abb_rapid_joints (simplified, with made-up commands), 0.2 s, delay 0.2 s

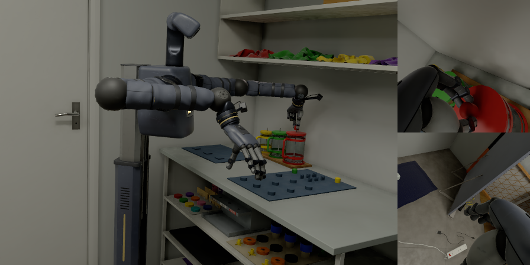R joints 68 101 -68 133 -120 72 -111, 399 -441 240, 0 0 -100, 87 -50 0, 96, tips 15 -12 123, 21 106 124, 4 106 125, -13 107 122, -28 104 102. L joints 85 59 -85 55 50 -93 96, 566 643 212, 2 0 -100, 17 -99 0, 19, tips 15 -27 125, 24 -61 126, 6 -61 125, -10 -43 56, -22 -42 51. Torso joints 721. Base. Camera 496 -1617 565, -20 96 -19, 98 21 5
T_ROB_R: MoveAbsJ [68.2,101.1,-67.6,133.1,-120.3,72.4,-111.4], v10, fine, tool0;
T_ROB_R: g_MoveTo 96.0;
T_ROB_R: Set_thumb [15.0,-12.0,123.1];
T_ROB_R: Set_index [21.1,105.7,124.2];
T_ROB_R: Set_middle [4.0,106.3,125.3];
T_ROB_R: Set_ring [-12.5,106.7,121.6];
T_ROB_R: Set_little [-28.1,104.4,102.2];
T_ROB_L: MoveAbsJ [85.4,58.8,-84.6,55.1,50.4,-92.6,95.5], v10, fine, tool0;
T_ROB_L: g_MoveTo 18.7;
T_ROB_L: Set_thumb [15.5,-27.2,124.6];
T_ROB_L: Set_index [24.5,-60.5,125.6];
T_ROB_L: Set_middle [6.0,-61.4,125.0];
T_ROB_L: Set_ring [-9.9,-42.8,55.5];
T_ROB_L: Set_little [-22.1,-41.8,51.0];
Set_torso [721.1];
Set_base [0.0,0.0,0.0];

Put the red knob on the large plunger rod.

T_ROB_R: MoveAbsJ [68.3,101.0,-67.5,133.3,-120.3,72.6,-111.3], v10, fine, tool0;
T_ROB_L: MoveAbsJ [84.4,62.6,-84.2,60.5,50.5,-87.6,89.4], v150, fine, tool0;
T_ROB_L: g_MoveTo 3.7;
T_ROB_L: Set_thumb [16.4,-41.4,120.5];
T_ROB_L: Set_index [22.8,-52.5,123.6];
T_ROB_L: Set_middle [6.0,-55.4,123.1];
T_ROB_L: Set_ring [-10.0,-43.0,55.2];
T_ROB_L: Set_little [-21.8,-41.9,51.2];
